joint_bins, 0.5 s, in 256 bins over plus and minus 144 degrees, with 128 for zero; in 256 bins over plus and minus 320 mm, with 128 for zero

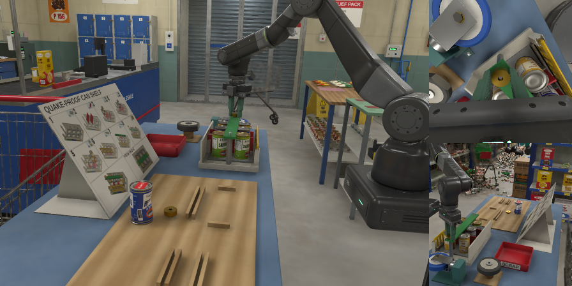R joints 36 54 58 0 68 88, 535 -426 135, 0 0 -100, -83 56 0, 31. Torso joints 503. Base. Camera 487 913 419, 9 -95 -29, -99 -11 4

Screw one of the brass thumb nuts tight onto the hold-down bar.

128 128 128 128 128 156 0 128 128 128 128
